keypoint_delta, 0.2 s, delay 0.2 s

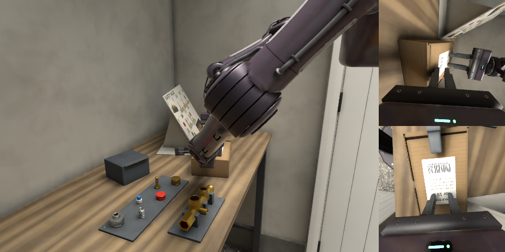R 95 353 974, -3 99 -12, -98 -1 20, 30. L 73 347 864, 18 37 91, 8 -93 36, 12. Base. Camera 1276, -1 28 96, 100 2 0

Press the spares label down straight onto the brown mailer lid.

R490502454502500499501500499 L500502500500497502499506499
